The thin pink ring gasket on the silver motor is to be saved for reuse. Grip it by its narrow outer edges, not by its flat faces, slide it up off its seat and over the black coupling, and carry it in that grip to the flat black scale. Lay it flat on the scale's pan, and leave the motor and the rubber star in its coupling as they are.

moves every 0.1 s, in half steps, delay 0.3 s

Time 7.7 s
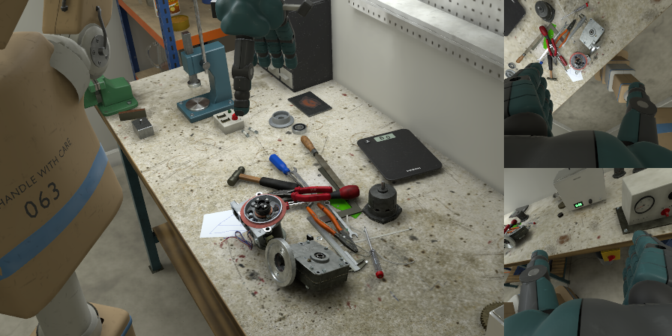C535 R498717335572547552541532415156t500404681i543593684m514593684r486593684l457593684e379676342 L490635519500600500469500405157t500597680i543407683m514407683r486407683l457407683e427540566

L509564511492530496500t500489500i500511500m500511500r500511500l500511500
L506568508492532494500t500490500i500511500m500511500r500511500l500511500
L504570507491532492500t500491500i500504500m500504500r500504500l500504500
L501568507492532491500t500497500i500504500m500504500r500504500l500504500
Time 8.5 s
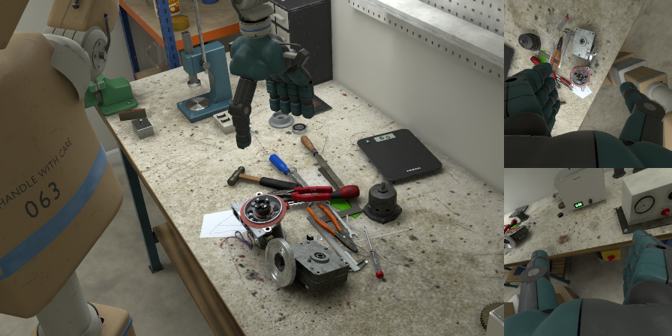C535 R498717335572547552541532415156t500404681i543593684m514593684r486593684l457593684e379676342 L494661521504599489434494425129t500579681i543424684m514424684r486424684l457424684e437555579

L490564513490530488500t500499500i500501500m500501500r500501500l500501500e501570541
L487564513491530486500t500496501i500502500m500502500r500502500l500502500e496562532
L486560514493530485500t500500499i500500499m500500499r500500499l500500499e495544522
L483558511492528484500e497530513
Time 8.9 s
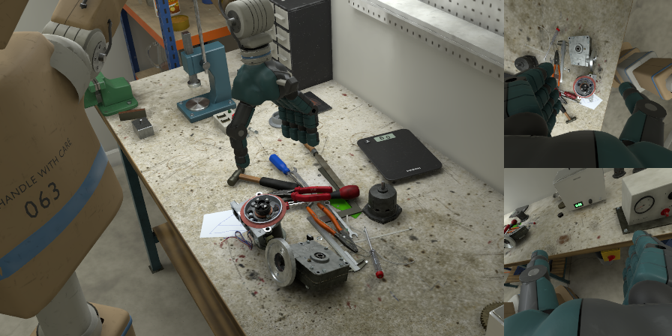C535 R498717335572547552541532415156t500404681i543593684m514593684r486593684l457593684e379676342 L494677521508597479418495443124t500576681i543427684m514427684r486427684l457427684e440572589

L481556511492528484500i500499500m500499500r500499500l500499500e508494494
L476556512490528482500e498508501
L474552516492526481500t500501500e467560533
L471546519493524480500
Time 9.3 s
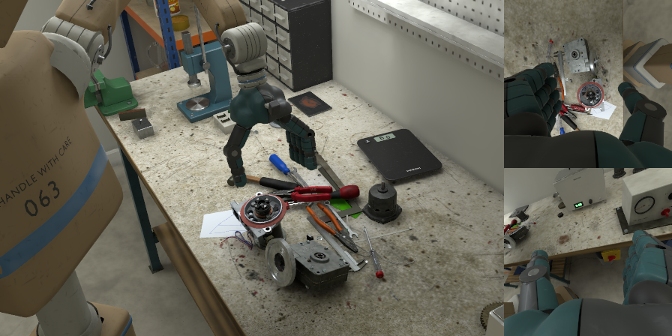C535 R499717335572547552541532415156t500404681i543593684m514593684r486593684l457593684e379676342 L493692523513595470407502464122t500575680i543427683m514427683r486427683l457427683e439583595

L470540523493522480500
L471532522495518481500
L476526515497514484500
L479522509498512486500
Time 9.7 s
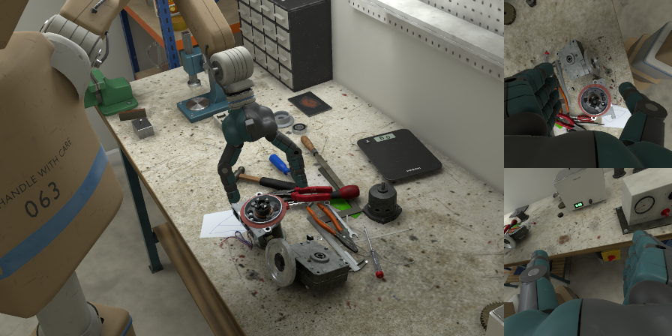C535 R498717335572547552541532415156t500404681i543593684m514593684r486593684l457593684e379676342 L488705526520590461403514483124t500576680i543427684m514427684r486427684l457427684e434591600

L479516509497508487500
L485506507499504493500
hold
hold
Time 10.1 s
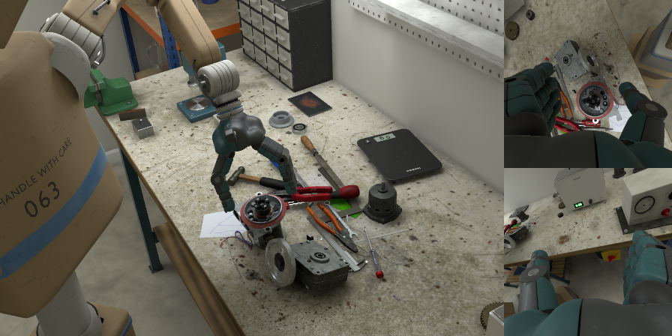C535 R499717335572547552541532415156t500404681i543593684m514593684r486593684l457593684e379676342 L484712529526586456404526493124t500577680i543427684m514427684r486427684l457427684e425599604

hold
hold
hold
L496514508
